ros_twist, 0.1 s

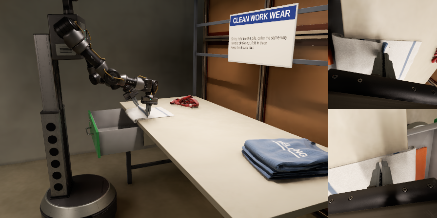R 540 -112 856, -16 -3 -99, -96 -21 16, 3. L 480 133 873, 46 7 -88, 87 13 47, 3. Base. Camera 378 -1897 1340, 15 96 -24, 99 -16 -1

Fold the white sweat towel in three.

right_twist: {linear: {x: 0.017, y: 0.005, z: -0.009}, angular: {x: -0.10, y: 0.53, z: 0.00}}
right_gripper: {position: 0.000}
left_twist: {linear: {x: 0.010, y: 0.001, z: -0.009}, angular: {x: 0.00, y: 0.00, z: 0.00}}
left_gripper: {position: 0.000}
cmd_vel: {linear: {x: 0.000, y: 0.000}, angular: {z: 0.00}}
